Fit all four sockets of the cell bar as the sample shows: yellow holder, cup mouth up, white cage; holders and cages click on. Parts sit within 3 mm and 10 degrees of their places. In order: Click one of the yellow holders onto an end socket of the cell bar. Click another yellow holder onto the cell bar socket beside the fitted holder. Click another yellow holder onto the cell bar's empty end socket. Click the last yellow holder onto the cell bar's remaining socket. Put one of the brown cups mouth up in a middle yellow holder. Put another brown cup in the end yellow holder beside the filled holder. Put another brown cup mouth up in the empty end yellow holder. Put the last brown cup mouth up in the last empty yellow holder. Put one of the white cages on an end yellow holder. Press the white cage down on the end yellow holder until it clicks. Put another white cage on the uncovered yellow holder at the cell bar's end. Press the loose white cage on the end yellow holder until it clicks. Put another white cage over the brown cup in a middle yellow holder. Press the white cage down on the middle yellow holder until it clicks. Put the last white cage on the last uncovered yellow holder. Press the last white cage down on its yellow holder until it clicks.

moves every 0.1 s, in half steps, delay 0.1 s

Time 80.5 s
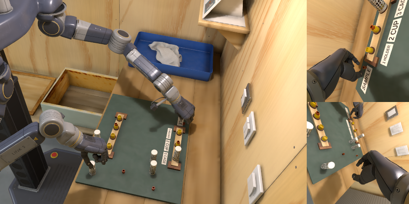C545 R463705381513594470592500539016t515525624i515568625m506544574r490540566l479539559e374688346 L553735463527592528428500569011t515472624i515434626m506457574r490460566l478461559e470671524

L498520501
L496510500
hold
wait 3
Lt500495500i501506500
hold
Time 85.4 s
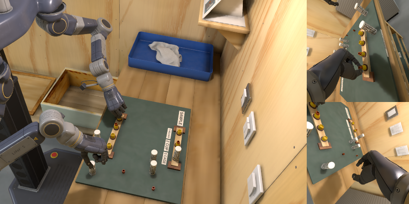C545 R463705381513594470592500539016t515525624i515568625m506544574r490540566l479539559e374688346 L475731463537592510473500596001t515465624i516442625m507456569r490459561l479460555e443679560

R516500500t501504499i500497499 L498500501t500498499i500502499
R538504498t501513497i501489497m500500498r500500498l500500499 L498502501t500501500i500501500
R558508498499498498500t500505499i500497499m500500499r500500499l500500501 Lt500502500i500499500
R574510499497498499500t501512497i501490497m500500498r500500498l500500499 L498496501t500503500i499497500
R587508496497498499500t500495502i499504502m500500501r500500501l500500501 L498480501t500504500i499496500
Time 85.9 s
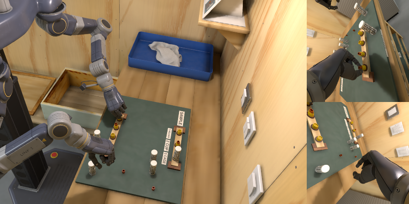C545 R471706380513594470592500539004t515533623i516561623m506543573r490540565l479539559e381687346 L475731462537592510473500596002t515467624i516442626m507456569r490459561l479460555e443679560

R591508496499496498500t500503500i500497500m500500501r500501500l500500499e575480496 L499460503500498500500t500505500i499494500m500500501r500500501l500500501
R591510496499496498500t499494502i499507502m500500502r500500501l500500501e572478499 L500438513500492500500t500503500m500500502r500501503l500500502
R590512494496496497500t500496501i500503501e569482506 L504426525498484501500i500496500r500502503
R590520494496496497500e566486512 L510430544499476503500i500498500m500500502r500501503l500500502
R587530496498496496500e560490518 L515444565499470503500m500500502e478466535
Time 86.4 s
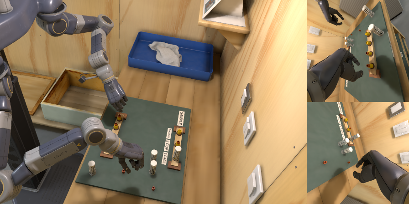C545 R496709379514594468591501542007t515531624i515564625m506543574r490540566l478539560e402682345 L476718465536592512467501594010t515471624i515436625m507456570r491460563l478460557e445674562

R573548497498496496500 L518460575497468504500m500500502r500500502l500500501
R555564497t500499500 L519472578497466504500m500500502
R533572498499498498500 L520480580499466503500m500500502l501501502
R512568498499498498500 L521482582500468504500
R502552499 L520484580499472503500l500501501
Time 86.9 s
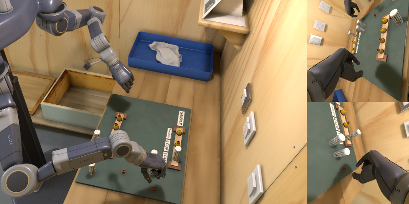C545 R515724378515593467590501544011t515529624i516565625m506543574r490540566l478539560e413683351 L481708486528594520440501580011t515471624i515435625m507457573r491460566l479460559e433668573

R497534499 L518486572499480503500e449478528
R496516500 L512490552501490502500e464478522
L506494533500496500500e476486511
L503496514
L500498504
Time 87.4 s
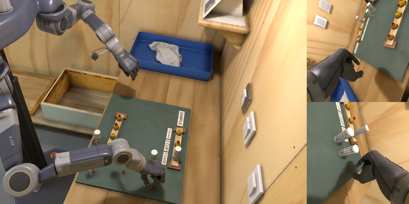C545 R515732378516593467589500545011t515528624i516565625m506543574r490540566l478539560e412687353 L485705503522595523428500569011t515471624i515435625m507457574r491460566l478461560e421663579

hold
hold
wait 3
R499498498 L496500497
hold
hold
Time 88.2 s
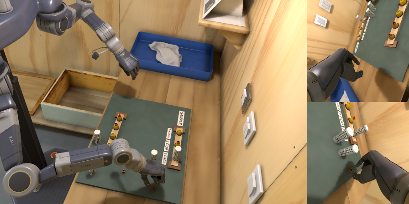C545 R515732378516593467589500545011t515528624i516565625m506543574r490540566l478539560e412687353 L485705503522595523428500569011t515471624i515435625m507457574r491460566l478461560e420663579

hold
R497514499
R499528498499498498500e499506503
R500528500e499504503
R497522499
hold
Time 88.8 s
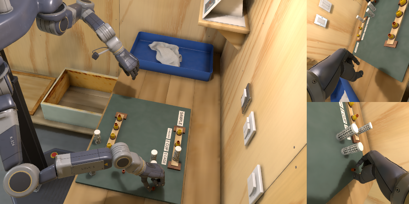C545 R516737377517593467589500546011t515528624i516565625m506543574r490540566l478539560e412688354 L485705503522595523428500569011t515471624i515435625m507457574r491460566l478461560e420663579

hold
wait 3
Rt500505500i500495500
hold
Rt500505500i500495500
Rt500505500i500496500
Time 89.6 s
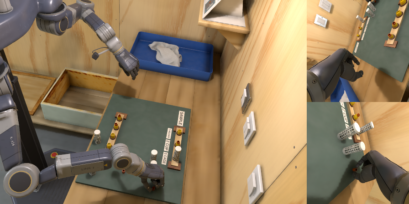C545 R516738377517593467589500546006t515532624i516562626m506543574r490540566l478539560e411689354 L485705503522595523428500569011t515471624i515435625m507457574r491460566l478461560e420663579

Rt500504499i501495499m500500499r500500499l501500499
Rt500504499i501495499m500500497r500500498l501500497
R498488501t500505499i501494499r500500497
R498470501i500495499m500500497r500500497
R496446502500498500500i500496499m500500497l500501498
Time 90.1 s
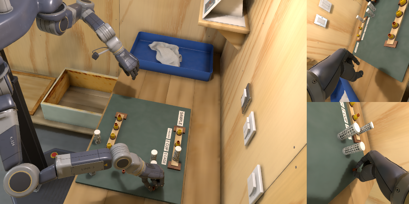C545 R516737378517593467589500546001t515535624i516558626m506544572r490540564l479539557e411688354 L485705503522595523428500569011t515471624i515435625m507457574r491460566l478461560e420663579

R489424506500494500500t501504499m500500497r500501498
R476418520500488500500t501503499i500498499
R456430537500484500500t501502499m499500500r500501500e490478478
R440456553500482500500i500499499m500500501l500499501e477490483
R430484563501480502500m500500502r500500501
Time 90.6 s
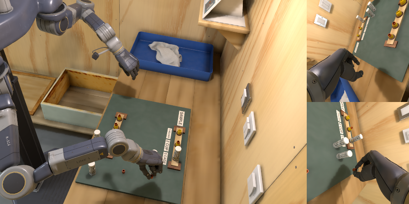C545 R511719382520593468585499553001t515535625i516558626m506544569r490541561l479540556e410683349 L485705503522595523428500569011t515471624i515435625m507457574r491460566l478461560e420663579

R423506569501476502500t501505499i500497499m500500501
R423516569500476500500i501496499m500500499
R423518569500476500500r500500499l500501499e465522503
R423518569501476502500e467518502
R423518569501478502500m500500499e470520507
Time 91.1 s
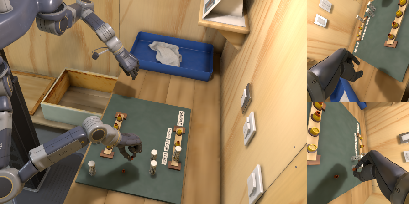C545 R491720401527593473571499570001t515535624i516558625m506544570r490541562l478539556e400688349 L485705503522595523428500569011t515471624i515435625m507457574r491460566l478461560e420663579

R423520569500480500500e471520509
R430520563500482500500e474520512
R440518553501488502500e480520513
R456516540501494502500
R472514524
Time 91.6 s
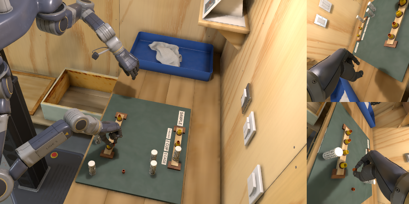C545 R471725419531593479558499582001t515535624i516558625m506544569r490541561l478540556e391694352 L485705503522595523428500569011t515471624i515435625m507457574r491460566l478461560e420663579

R485510510
R495506503
R497500499500498500500
hold
hold
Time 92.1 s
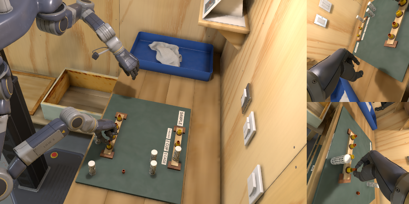C545 R468727423531593479557500582001t515535624i516558625m506544569r490541561l478540556e390696353 L485705503522595523428500569011t515471624i515435625m507457574r491460566l478461560e420663579

R500500500
hold
hold
hold
R497504499
R497508499t502504499i500496499m500500499r500501499l501500499
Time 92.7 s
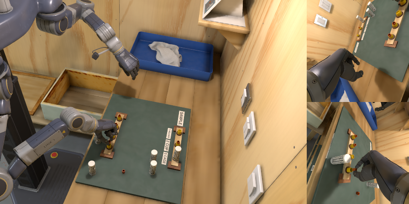C545 R468728422531593479556500583001t515535624i516558625m506544569r490541561l478540556e390696353 L485705503522595523428500569011t515471624i515435625m507457574r491460566l478461560e420663579

R497508499
R497508499
R497508499
R497506499
R497504499
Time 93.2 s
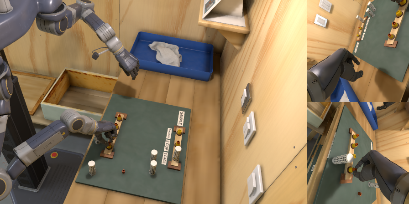C545 R468730422531593479556500583001t516535624i516558626m506544568r490542560l479540555e389696353 L485705503522595523428500569011t515471624i515435625m507457574r491460566l478461560e420663579

hold
hold
hold
hold
Rt500502499i500498499
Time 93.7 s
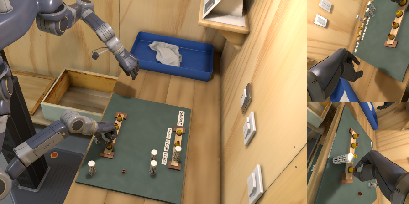C545 R468731422531593479556500583001t516535624i516558626m506544568r490542560l479540555e388696353 L485705503522595523428500569011t515471624i515435625m507457574r491460566l478461560e420663579

R499500498t500501500i500500501
Rt500498500i500502500
R499498498t500497500i500503500
R502484495t500496500i499504499
R507470487500502500500t500495500i499506500m500500502r500500501l500500501
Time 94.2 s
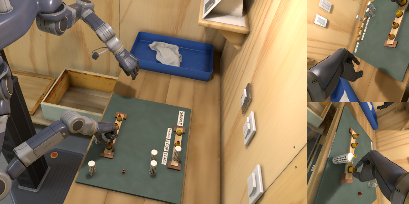C545 R468730422531593479557500583004t516533624i516560626m506544568r490542560l479540555e388696353 L485705503522595523428500569011t515471624i515435625m507457574r491460566l478461560e420663579

R519470467501506502500m500499503r500499503l500500502
R531476447501510502500m500499504r500498503
R532484446501512502500t499499500m500499503r500499503l500500502
R527492453501512502500m500500502l500500502
R520496466503510501500m500500502r500500502
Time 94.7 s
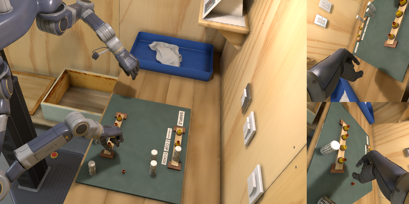C545 R475724411528593478563500578011t516528625i515565626m506543572r491540564l479540557e391692350 L485705503522595523428500569011t515471624i515435625m507457574r491460566l478461560e420663579

R516496471503510501500m500501502
R524500460501512502500l500499501
R531506449501516502500
R531520449502516504500
R526534456502514504500
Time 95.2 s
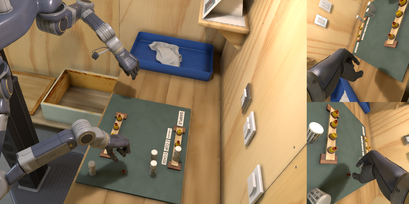C545 R482725400523594476572500569011t515528625i515565626m507544574r491540565l478539559e391690348 L485705503522595523428500569011t515471624i515435625m507457574r491460566l478461560e420663579

R515536474
R502528492
R497516499499500498500
hold
hold
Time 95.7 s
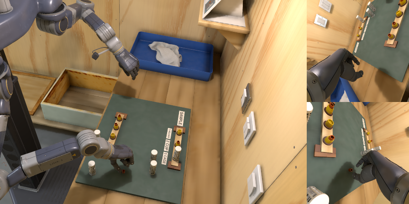C545 R485732395521595476575500566011t515528625i515565626m507544574r491540565l478539559e390692350 L485705503522595523428500569011t515471624i515435625m507457574r491460566l478461560e420663579

hold
hold
R496514502
R496530502
R497528499
R497520499
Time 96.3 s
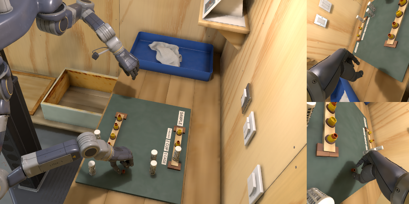C545 R485737395521595476575500566011t515528625i515565626m507544574r491540565l478539559e389694351 L485705503522595523428500569011t515471624i515435625m507457574r491460566l478461560e420663579

R498510501
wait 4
R499500498
R501500497
hold
hold
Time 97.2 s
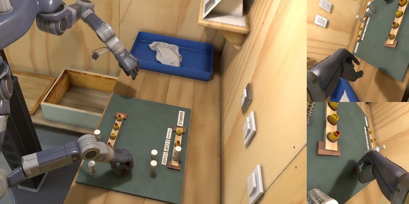C545 R485739395521595476575500566011t515528625i515565626m507544574r491540565l478539559e388695352 L485705503522595523428500569011t515471624i515435625m507457574r491460566l478461560e420663579

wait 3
Rt500506500i501494500
hold
Ri501493500
Ri500497499
Rt500505498i500494498m500500498r499500499l501500499
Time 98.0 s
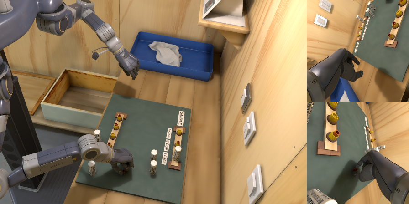C545 R485739395521595476575500566003t515534625i516559626m507544574r491540565l478539559e388695352 L485705503522595523428500569011t515471624i515435625m507457574r491460566l478461560e420663579

Rm500500497r500500498l501500498
R498488501r500500497l501500497
R498472501t500504499m500500497
R494456510500498500500m500500497r500501498l500501498e512482484
R487444527500492500500m500500497
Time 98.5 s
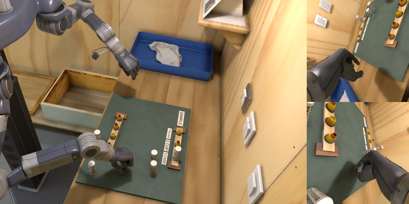C545 R485735395521595476575500566001t515535624i516557625m507544571r490540563l479539556e389694351 L485705503522595523428500569011t515471624i515435625m507457574r491460566l478461560e420663579

R480446547500486500500r500501498
R470460571500480500500
R466474584500476500500
R466486589500474500500
R465494587500474500500
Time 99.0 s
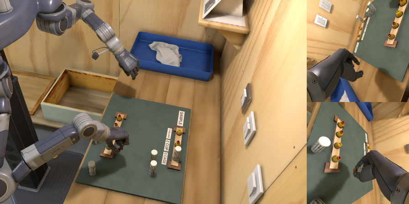C545 R479724413525595480562500578001t515535624i516557625m507544569r491541561l479540555e395691350 L485705503522595523428500569011t515471624i515435625m507457574r491460566l478461560e420663579

R465496587502474499500
R468502579502478499500e535504518
R472510565500484500500
R479516545501490502500
R491520521
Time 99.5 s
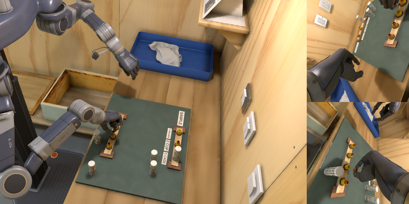C545 R471725434528595485545500589001t515535624i516557625m507544569r491541561l479540555e404693354 L485705503522595523428500569011t515471624i515435625m507457574r491460566l478461560e420663579

R497518506
hold
hold
hold
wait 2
R499504498
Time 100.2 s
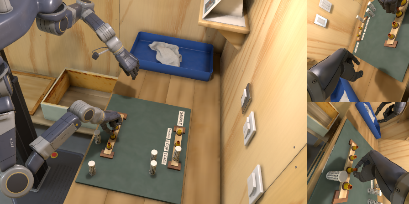C545 R470728436528595486545500589001t515535624i516557625m507544569r491541561l479540555e404694356 L485705503522595523428500569011t515471624i515435625m507457574r491460566l478461560e420663579

R498508496
R498510496t501503499
R497510499
R498508501
R497506499
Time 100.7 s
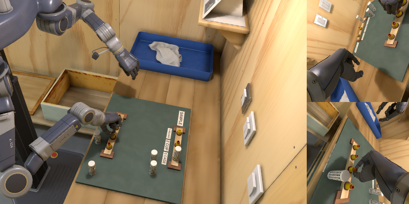C545 R470730436528595486545500589001t515534624i516557625m507544569r491541561l479540555e403695356 L485705503522595523428500569011t515471624i515435625m507457574r491460566l478461560e420663579

R497504499
hold
hold
hold
hold
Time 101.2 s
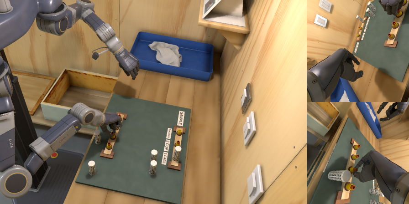C545 R470731436528595486545500589001t515535624i516557625m507544569r491541561l479540555e402695356 L485705503522595523428500569011t515471624i515435625m507457574r491460566l478461560e420663579

hold
R499500498
R499502498t500501500i500499500
Rt500499500i500501500
R497498499t500498500i500502500
R497482499t500496500i500503500
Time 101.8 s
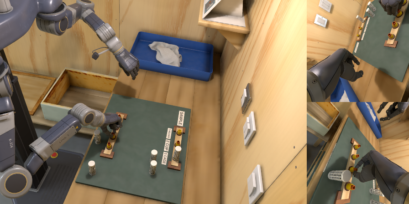C545 R470731436528595486545500589002t515534624i516558625m507544569r491541561l479540555e402695356 L485705503522595523428500569011t515471624i515435625m507457574r491460566l478461560e420663579

R501462497t500495500i499505500
R515446490499502498500t500489500i499512500m500500502r500500502l500500502
R532440480499506498500i499511500
R554448469499508498500
R568460458499510498500m500500502r500500502l500500502
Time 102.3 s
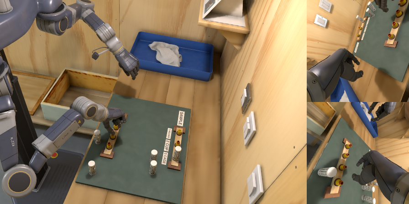C545 R476719432529595484548500588019t515523624i515570625m507544570r491541562l479540557e408691355 L485705503522595523428500569011t515471624i515435625m507457574r491460566l478461560e420663579

R577472454498514496500i500501500e532468492
R579480453498514496500i500501500m499500502r499500502e531470495
R579482453498514496500m499500502r499500502l500499501e529476498
R578486451498514496500e529478503
R578492451500514496500m500500502e528480505
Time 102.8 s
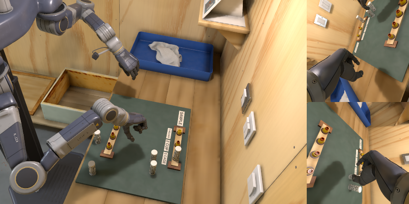C545 R498713419528594479558501581022t515521624i515572625m506544573r490541565l478540559e417683354 L485705503522595523428500569011t515471624i515435625m507457574r491460566l478461560e420663579

R576500455500512496500e527484508
R560514463498508496500
R540526474499506498500
R518528488499504498500
R503526496
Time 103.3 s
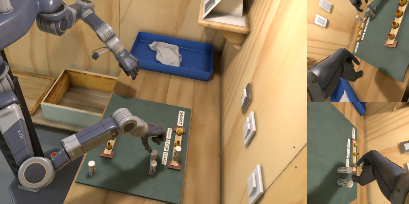C545 R515716409527593476565500576022t515521624i515573625m506544574r490541566l478539559e423680356 L486705503522595523428500569011t515471624i515435625m507457574r491460566l478461560e420663579

R497516499
hold
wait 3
R496512500
R496526500
R497530499
